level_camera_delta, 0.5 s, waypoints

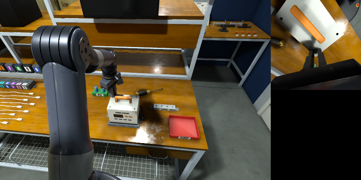R -136 560 572, -1 100 -1, -54 -1 -84, 15. Base. Camera 710, -2 68 73, 100 3 0

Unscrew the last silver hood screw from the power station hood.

R500500500500636499500 B500500500
